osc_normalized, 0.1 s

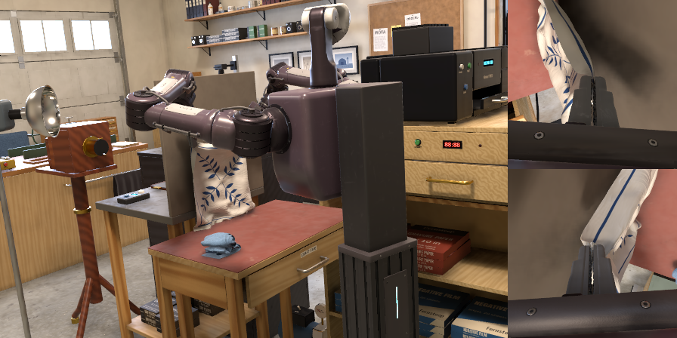R 736 -171 1109, 27 56 -78, -85 -24 -47, 2. L 659 104 1122, 53 -34 -78, 85 24 47, 2. Base. Camera -1012 896 1372, 83 -52 -19, -54 -84 -8

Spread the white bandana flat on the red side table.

[-0.073, -0.017, -0.101, -0.006, 0.031, -0.001, 0.98, -0.076, -0.021, -0.102, -0.018, 0.022, 0.002, 1.00, 0.000, 0.000, 0.000]
